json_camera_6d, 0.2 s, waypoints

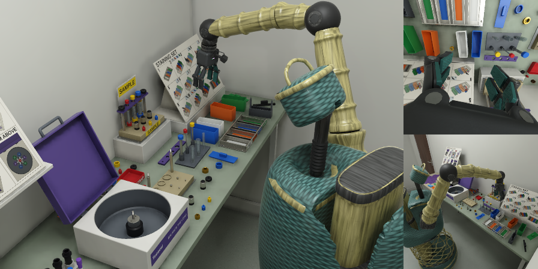R 16 -224 2010, -8 82 57, -64 39 -66, 82. Base. Camera 1922, -2 -86 -52
{"arm": {"position": [0.016, -0.224, 2.010], "rotation": [0.762, 0.416, -0.496, -0.643, 0.395, -0.656], "gripper": 0.082}, "base": [0.000, 0.000, 0.000]}

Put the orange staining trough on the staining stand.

{"arm": {"position": [0.036, -0.220, 2.060], "rotation": [0.781, 0.427, -0.455, -0.616, 0.408, -0.674], "gripper": 0.077}, "base": [0.000, 0.000, 0.000]}
